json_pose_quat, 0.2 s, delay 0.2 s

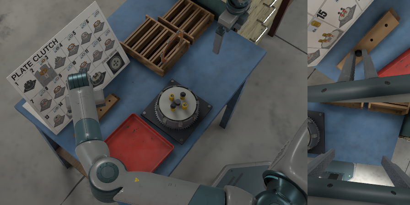R 511 -244 979, 0 0 -100, 0 -100 0, 128. L 742 264 816, -1 0 -100, -62 -79 0, 19. Camera 191 574 2140, 28 -34 -90, -77 -63 0
{"right": {"position": [0.511, -0.244, 0.979], "rotation": [0.000, 1.000, 0.000, -0.001], "gripper": 0.128}, "left": {"position": [0.742, 0.264, 0.816], "rotation": [0.000, 0.946, -0.326, -0.003], "gripper": 0.019}}

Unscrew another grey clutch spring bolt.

{"right": {"rotation": [0.000, 1.000, 0.000, 0.000]}, "left": {"position": [0.718, 0.241, 0.875], "rotation": [0.002, 0.866, -0.500, 0.000]}}
